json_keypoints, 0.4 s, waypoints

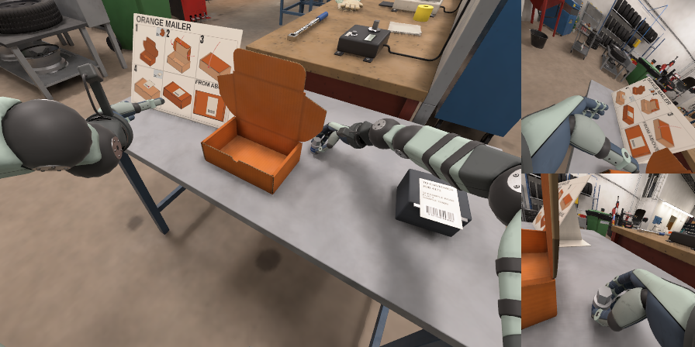R 697 -87 28, -3 60 -80, 98 17 10, 22, tips 12 21 104, 18 56 105, 3 55 105, -10 50 102. L 524 297 239, 94 -29 -18, -22 -92 32, 81, tips 13 10 103, 18 -89 104, 3 -89 105, -11 -90 102. Base. Camera 134 10 495, 67 8 -73, 13 -99 0
{"right": {"points": [700.0, -159.9, 123.1, 676.0, -91.0, 25.5, 717.6, -83.8, 29.6], "thumb": [12.3, 20.7, 103.9], "index": [18.4, 55.8, 105.1], "middle": [3.1, 55.5, 104.7], "ring": [-10.4, 49.9, 102.3]}, "left": {"points": [411.4, 332.0, 260.9, 512.9, 250.7, 254.8, 535.4, 343.5, 222.9], "thumb": [12.6, 10.3, 103.3], "index": [17.7, -89.0, 104.3], "middle": [3.3, -89.5, 105.3], "ring": [-10.6, -90.1, 102.1]}, "base": [0.0, 0.0, 0.000]}

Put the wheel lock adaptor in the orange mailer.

{"right": {"points": [647.1, -191.5, 198.6, 643.2, -114.9, 105.3, 671.0, -115.4, 107.9], "thumb": [14.7, 39.7, 98.0], "index": [17.0, 43.0, 101.0], "middle": [3.4, 49.8, 102.8], "ring": [-10.4, 49.8, 102.3]}, "left": {"points": [410.7, 332.2, 261.1, 512.2, 251.0, 255.2, 534.7, 343.7, 223.3]}, "base": [-0.2, -0.2, 0.000]}
